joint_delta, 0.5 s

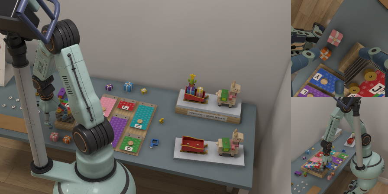R joints -57 18 131 -16 28 66, 181 297 121, 0 -2 -100, 100 9 0, 74, tips 0 -45 146, 39 23 147, -39 22 147. Torso joints 272. Base. Camera -800 -402 1354, 69 18 -70, 25 -97 -1

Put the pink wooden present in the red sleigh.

R500592494452416541501i500500500m500500500 B500500500
